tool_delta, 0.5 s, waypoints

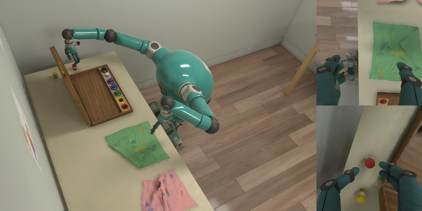R -507 1468 1558, 0 100 1, 81 1 -59, 45, tips 0 -32 146, 12 31 147, -12 31 147. L 138 1397 955, 1 100 1, -89 1 -46, 126, tips 0 75 145, 12 -74 147, -12 -74 147. Base. Camera 1554, 6 78 62, 100 -8 0

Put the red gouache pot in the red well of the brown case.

R499502542500500500488t500508500i500493500m500494500 L500500500 B500500500
